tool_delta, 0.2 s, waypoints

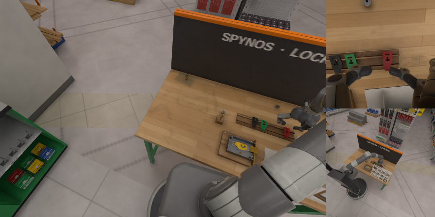R 726 807 393, 6 100 3, 87 -4 -49, 41, tips 0 -33 158, 30 125 157, 0 31 160, -30 125 157. Base. Head 17 58. Camera 1735, 0 84 54, 100 0 0

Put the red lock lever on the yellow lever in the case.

R505522516500496490499t500500500i500500500m500500500r500500501 B500500500
